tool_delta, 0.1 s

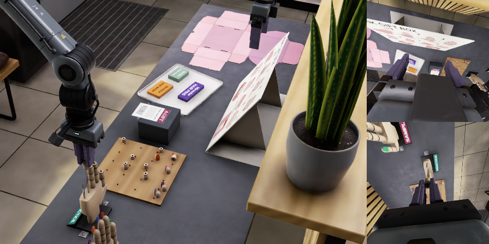R -222 920 967, 0 100 0, -93 0 36, 14. L 253 787 1385, 0 100 0, -35 0 -94, 94. Base. Camera 1163, 2 63 77, 100 -3 0

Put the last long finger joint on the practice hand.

R504502506500500498486 L500500500 B500500500
